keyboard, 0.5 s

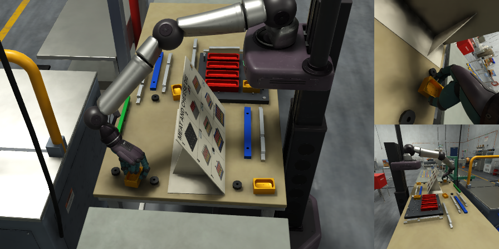R -217 1159 963, -5 98 -21, 97 0 -25, 40, tips 15 19 124, 24 74 126, 6 74 125, -9 40 61, -21 40 55. Base. Camera 2058, -2 70 72, 100 3 0

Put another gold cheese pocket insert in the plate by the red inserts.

> d28 r107 s28 k3 e1 x15 ring 0 0 -3 little -1 1 -2
